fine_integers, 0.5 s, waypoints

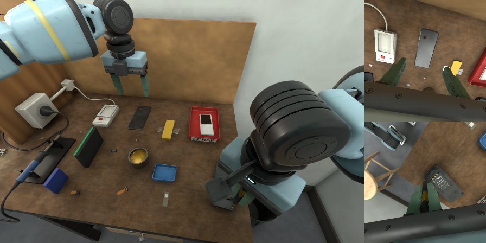R 370 -87 79, -1 1 -100, 63 77 0, 12. L 641 226 117, -1 -1 -100, 1 -100 1, 76. Base. Head 8 45. Camera 235 11 411, 70 10 -71, 14 -99 0
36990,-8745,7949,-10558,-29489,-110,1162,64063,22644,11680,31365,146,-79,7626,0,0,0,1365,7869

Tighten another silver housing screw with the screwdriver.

36994,-8864,8866,-11808,-29005,-102,0,64120,22587,11702,31367,143,-81,7626,-4,-4,0,1366,7866
